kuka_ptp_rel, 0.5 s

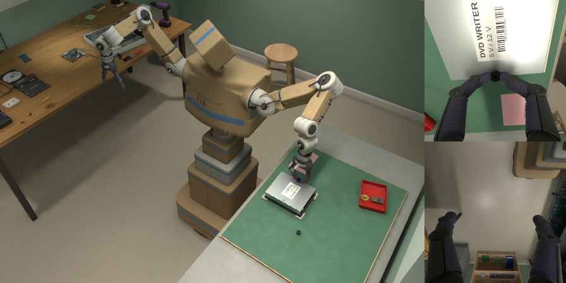R joints -3 146 9 97 -78 55 21, 309 -468 268, 0 0 -100, 0 100 0, 126, tips 0 -74 146, 0 74 147. L joints 29 132 -46 131 -56 19 -162, 156 534 75, -1 0 -100, -6 -100 0, 12, tips 0 15 145, 0 -14 146. Torso joints 392. Base. Camera 1236 888 1386, -56 -44 -70, -60 80 -2

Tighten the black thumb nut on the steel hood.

L: GRIP(33.1)
L: SET_thumb({thumb_x 0.0, thumb_y 19.8, thumb_z 4.6})
L: SET_index({index_x 0.0, index_y -27.3, index_z 7.4})
